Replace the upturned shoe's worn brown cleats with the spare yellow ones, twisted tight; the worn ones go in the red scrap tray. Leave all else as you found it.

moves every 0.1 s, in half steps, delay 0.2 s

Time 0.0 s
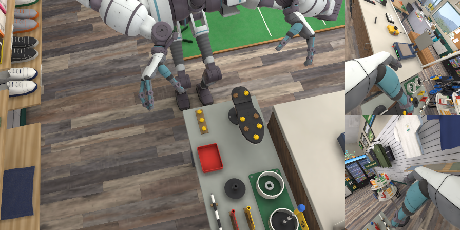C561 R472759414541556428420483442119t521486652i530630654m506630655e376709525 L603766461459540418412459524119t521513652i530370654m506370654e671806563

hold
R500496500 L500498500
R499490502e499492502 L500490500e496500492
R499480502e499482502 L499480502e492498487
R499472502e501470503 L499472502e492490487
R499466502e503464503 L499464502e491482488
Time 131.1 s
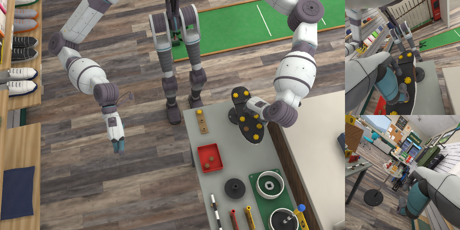C561 R419814385502593463516463408013t524535634i526582636m509554593e341795516 L563824421497600503561504421017t525468634i526416635m509445593e612751494

L472524466
L486520480
L494520494
L498514499
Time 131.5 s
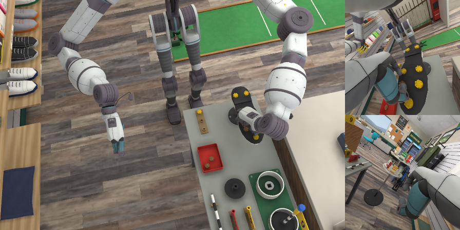C561 R419814384502593463516463408013t524535634i526582636m509554593e341795516 L556828411497600504560505420017t524468634i526416635m509445593e602753487

hold
hold
hold
Lt499496499i500504500
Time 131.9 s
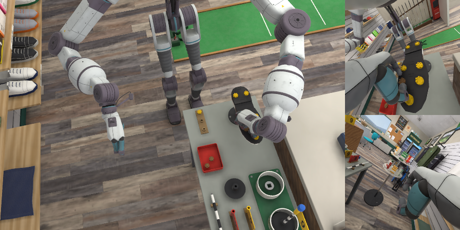C561 R419814385502593463516463408013t524535634i526582636m509554593e341795516 L555830411497600503560504420017t525468634i526416635m509445593e602754487

Lt499495499i500505500
Lt500495500i501505500
Li500505500
Li500505500
Li500505500
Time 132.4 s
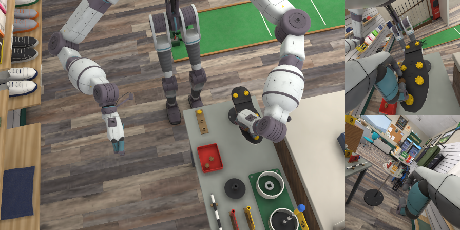C561 R419814385502593463516463408013t524535634i526582636m509554593e341795516 L555830411497600503560504420011t524465633i526421635m509445593e602754487

Lt500497499i500505500
Lt500500499i500501500
Lt501488495i502511494m500500497
Lt503478489i505520487m500501496
Lt504471484i506526482m500501496
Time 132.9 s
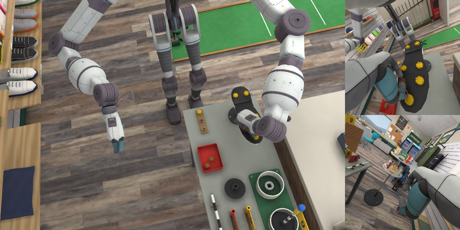C561 R419814385502593463516463408013t524535634i526582636m509554593e341795516 L555830411497600503560504420008t524464633i527426636m509445592e602754487

Lm500500496
L500502500500484500500t504470484i506528482m500500496
L500502500502462501500i506528481m500500496
L500504500502438501500m500500496e547510540
